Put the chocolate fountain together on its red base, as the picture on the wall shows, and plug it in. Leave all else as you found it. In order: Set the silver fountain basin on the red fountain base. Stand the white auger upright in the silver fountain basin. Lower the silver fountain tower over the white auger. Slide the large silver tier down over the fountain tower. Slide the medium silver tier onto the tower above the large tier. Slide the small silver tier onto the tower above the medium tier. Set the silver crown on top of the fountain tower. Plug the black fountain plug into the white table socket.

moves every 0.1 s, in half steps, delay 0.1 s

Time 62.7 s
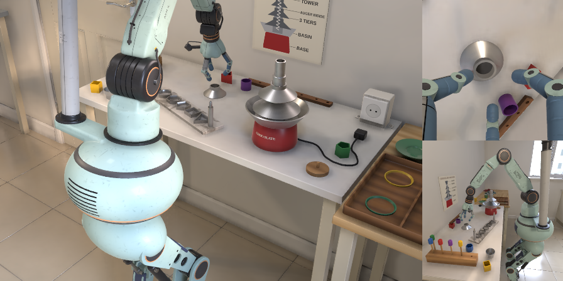C532 R507687678508598519558480579058t500463647i532519647m468519646e479564608

R502544501474500511500
R502546501476500510500
R501542502485500506500
R500536500495500503500
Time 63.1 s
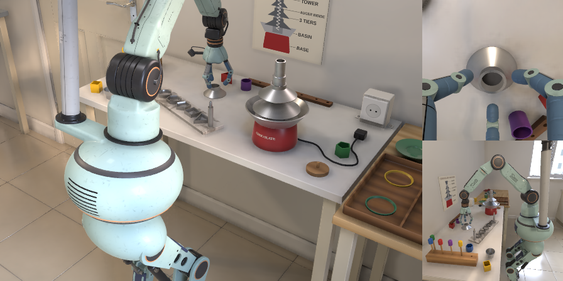C532 R507697678501600501559499581058t500463647i532519647m468519646e483574617

R500520500
hold
R500500500
Rt500507500i495497500m505497500
Rt500512500i490494500m510494500
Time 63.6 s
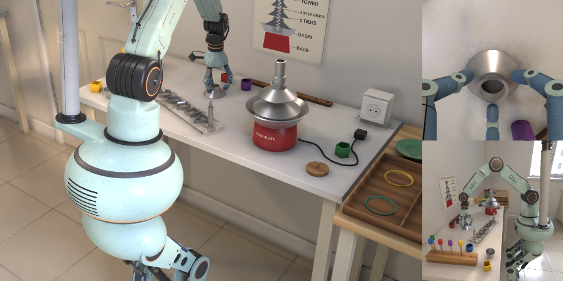C532 R507700678500600500559500581058t500463647i532519647m468519646e484578620

Rt500508500i493496500m507496500
Rt500504498i494496498m506497498
Rt500509497i489493496m511494496
Rt500510497i488493495m511493496
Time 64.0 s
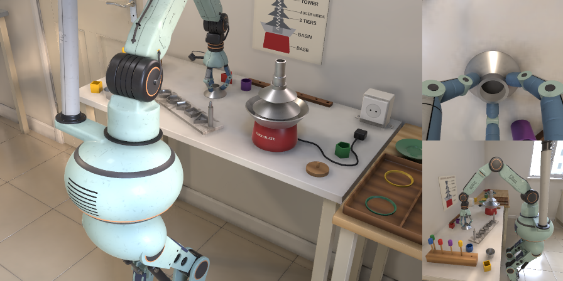C532 R507700678500600500559500581039t500472646i524514646m476514646e484578620

R500498500t500510497i487493495m512493496
R500486500t500511496i486492494m513492495
R500472500
R500464500m513493494
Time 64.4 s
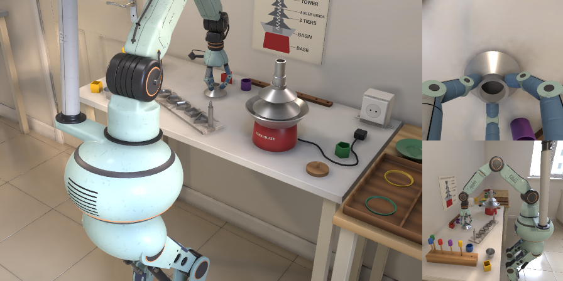C532 R507698678500600500559500581036t500474646i523513646m477513646e484577619

R500466500
R500480500
hold
hold
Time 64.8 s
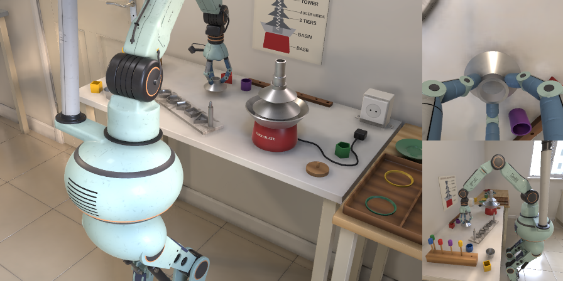C532 R507693678500600500559500581036t500474646i523513646m477513646e483574617

hold
R506478490
R511454479
R521434461
R529424447
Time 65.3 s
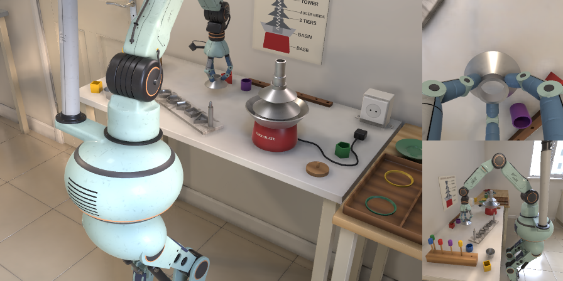C532 R508688676500600500559500581036t500474646i523513646m477513646e482571614

R534420439i485492494m514493494
R537420435t500512495i485491493m515492493
R538422432
R538424430498500499500
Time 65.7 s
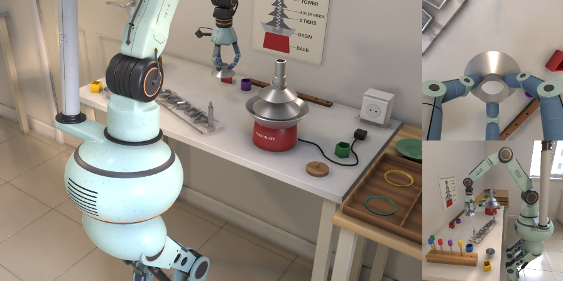C532 R515671663500600501559499581036t500474646i523513646m478513646e481560600

R539426428
R540428425
R542432425
R544432422
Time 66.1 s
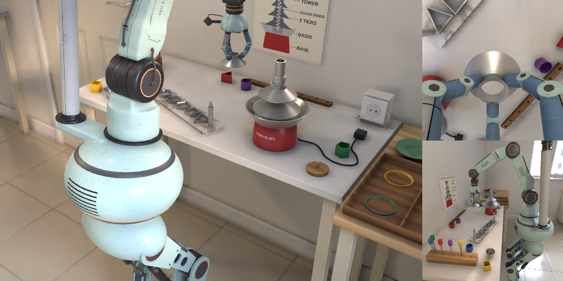C532 R523655648500600501559499581036t500475646i523513646m478513646e477552586

R544436422
R543438420
R545442418
R546442416499500498500
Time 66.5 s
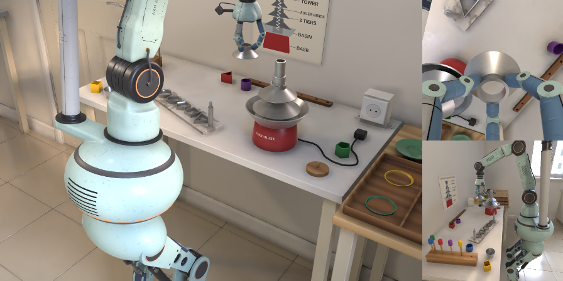C532 R533641631500600501559499581036t500475646i523513646m478513646e473548576

R548446415
R549450413
R549458411
R551466410
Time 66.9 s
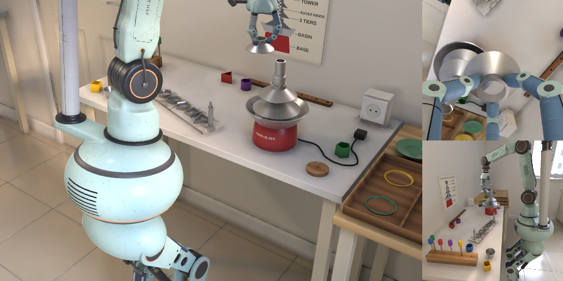C532 R543629612501600501558499581036t500475646i523513646m478513646e470546570

R548480415
R542496425
R529520447
R515538471t500511496i484492493
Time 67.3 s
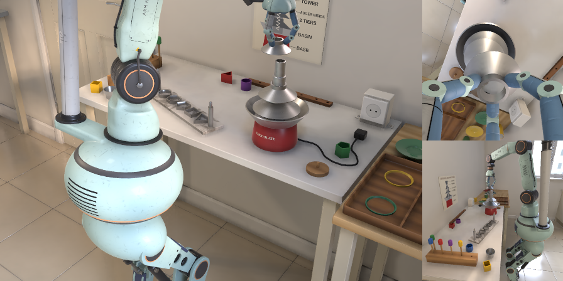C532 R553625594501600501559499581036t500475646i523513646m478513646e471546568

R506544490
R502538499
R500524500
R500508500
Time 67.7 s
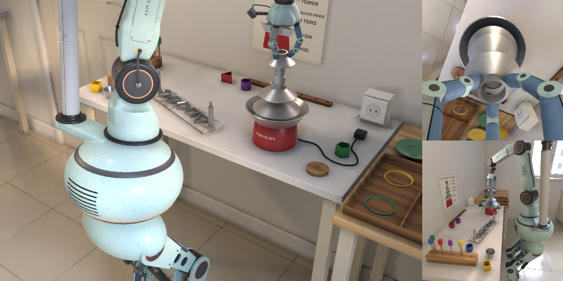C532 R555633590501600501559499581036t500475646i522514646m478513646e474547568

hold
hold
R500502500
R500504500501500498500
R500506500
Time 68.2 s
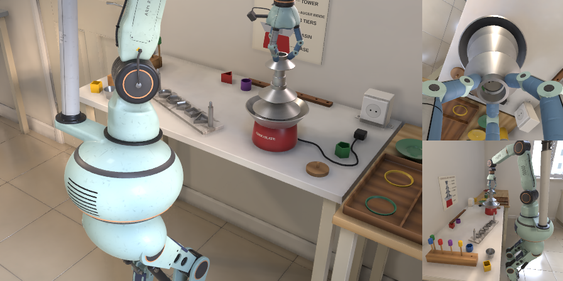C532 R555634590501600501559499581036t500475646i522514646m478513646e474547568

R500508500
R500512500
R500516500
R500524500
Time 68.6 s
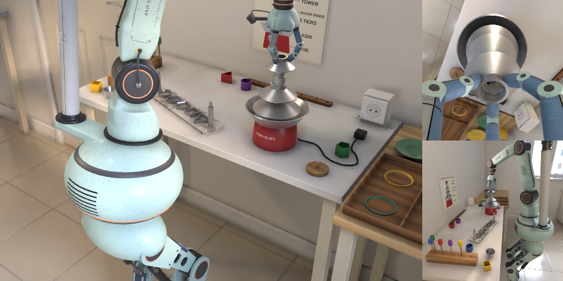C532 R555636590502600501559498581036t500475646i522514646m478513646e474547568

R500534500
R500536500
R500532500
R500526500
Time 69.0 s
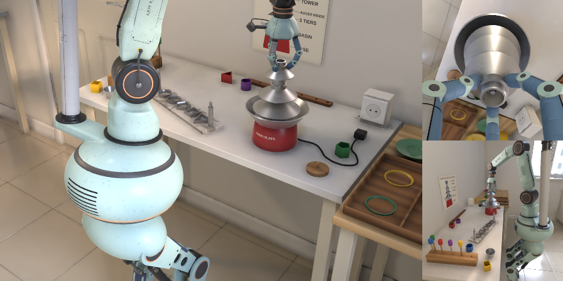C532 R555643590502600501559498581036t500475646i522514646m478513646e476547569

R498520501
R500510500
hold
Rm516493493
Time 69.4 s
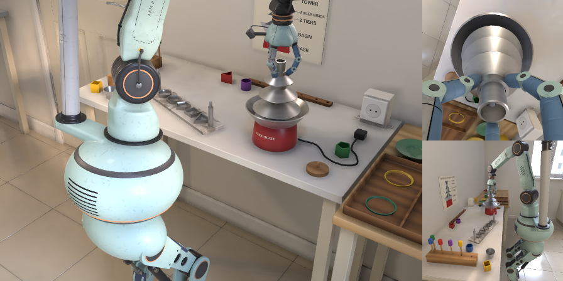C532 R555647590502600501559498581036t500475646i522514646m477513646e478548570

hold
Rt500508497i488494495m512495495
Rt500503499i496498499m504498499
R500500500t500499500i501501500m499500500
R500498500t500497500i503501500m497501500
Rt500495500i504502500m496502500
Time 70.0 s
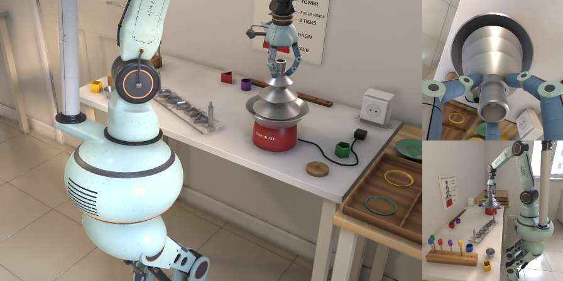C532 R555647590502600501559498581039t500473646i524515646m476514646e478548570

Rt500490500i508504500m492505500
Rm493504500
hold
Rm498501500
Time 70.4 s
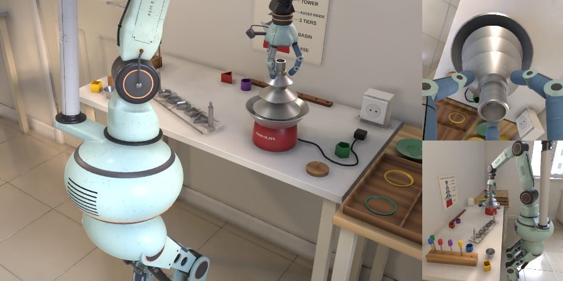C532 R555647590502600501559498581056t500464646i531518646m469518646e478548570

R500496500
R500478500
R500454500
R497438503501500498500
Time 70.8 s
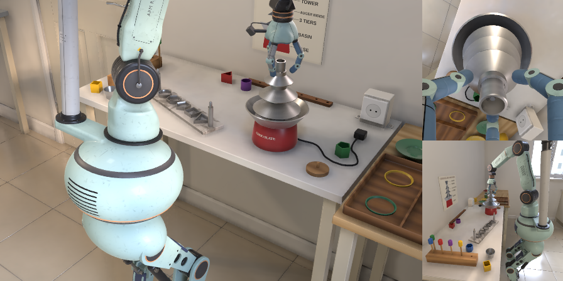C532 R555643590502600501559498581058t500463646i532519646m468518646e477547569

R492436508503500495500t500493500i506503500m494504500
R475454529506500490500
R456478553507500486500
R438500570506500492500
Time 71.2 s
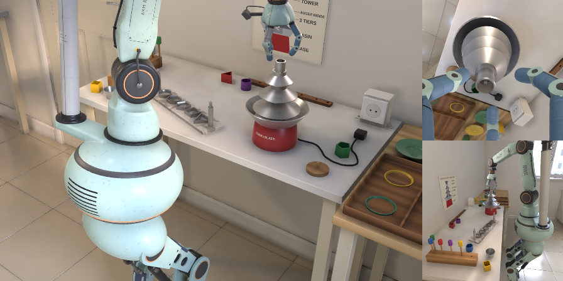C532 R551632595508600504558492581069t500457646i536521646m464521646e469545567

R429512576t500499501
R429522575501500504500m499500501
R426526573500500508500
R424528572
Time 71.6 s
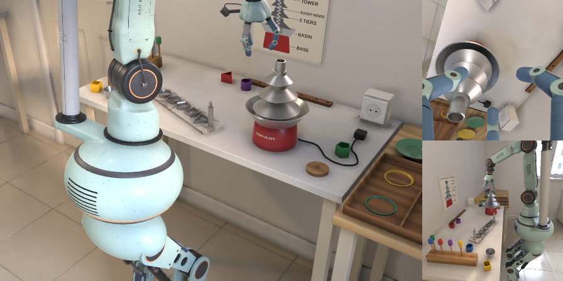C532 R536635611509599505558491581072t500456647i538522646m462522646e461544565

R421530568502500506500
R420532564
R417536563503498503500
R417536561507498502500
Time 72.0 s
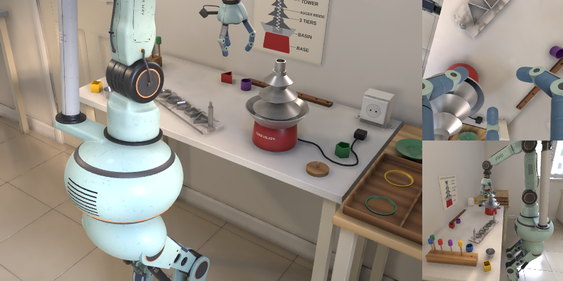C532 R519642625506600505559492581072t500456647i538522646m462522647e461544565

R416536557509500502500
R413536556508500500500
R412538552510500499500
R410538550513500501500
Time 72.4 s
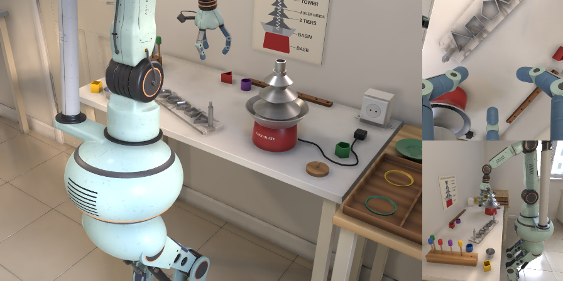C532 R501649637507599510558488580072t500456647i538522646m462522647e461544565

R411538548513500503500
R408538545515498502500
R406538543515498502500
R405538541516500504500
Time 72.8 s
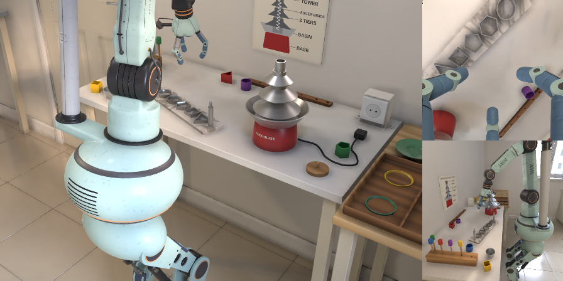C532 R481657648507598520558480579072t500456647i538522646m462522647e461544567

R405538539514500507500
R406538535513498509500
R403538534511498510500
R403540532506498509500
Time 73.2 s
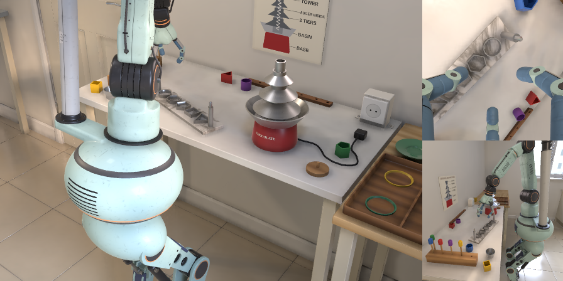C532 R461665656503596529558475577072t500456647i538522646m462522647e461545574

R400540530503498510500
R402538528501498510500
R401538526501498510500
R399536524500498508500
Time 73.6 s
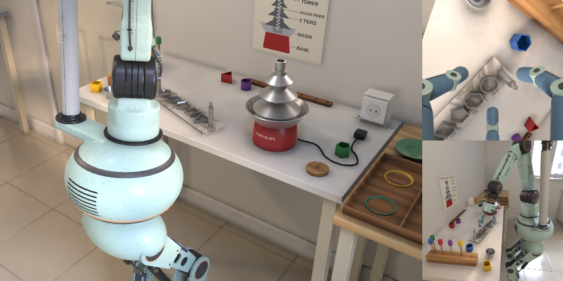C532 R440673662497595531559477577072t500456647i538522646m462522647e458549586

R399536524498498509500
R402536521496498507500
R408534518496498507500
R423526512
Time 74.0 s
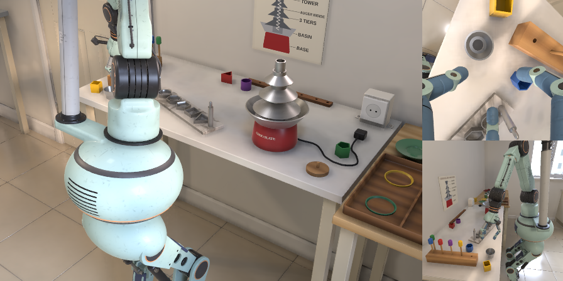C532 R418680667492596529559481578072t500456647i538522646m462522647e450554598

R446518508499500504500
R472510503
hold
hold
